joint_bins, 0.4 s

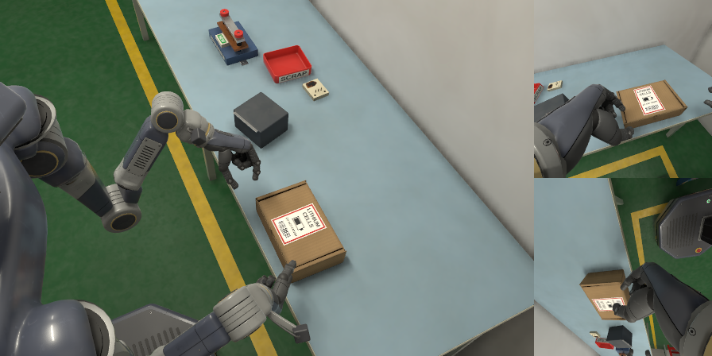R joints -23 8 25 125 20 -101 149, 453 -125 135, 77 58 -28, -22 -17 -96, 17, tips 15 24 124, 15 70 125, 7 43 74, -10 41 66, -21 39 60. L joints 2 19 1 122 24 -99 22, 454 114 169, 2 -50 -87, -100 -4 0, 21, tips 15 -21 124, 15 -72 126, 6 -43 74, -10 -40 66, -22 -39 59. Torso joints 587. Base. Camera 254 -449 1032, 24 52 -82, 91 -42 -1

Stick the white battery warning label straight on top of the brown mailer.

done
